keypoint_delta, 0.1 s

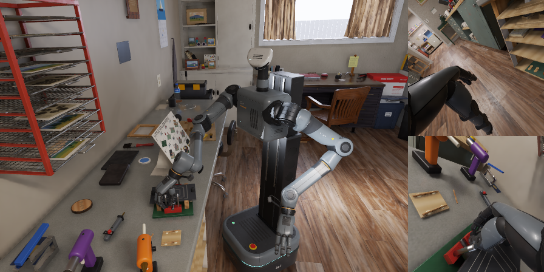R -201 759 942, 0 100 0, -89 -1 -45, 13, tips 17 31 123, 25 60 124, 6 61 125, -14 43 56. L 317 935 867, 0 100 0, 33 0 94, 96, tips 17 13 122, 29 -106 123, 6 -107 125, -18 -107 121. Base. Camera 1568, -2 41 91, 100 4 0

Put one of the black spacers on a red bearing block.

R500500500505499502496499498t500497500i500504500m500504500r500500501 L500500500 B500500500
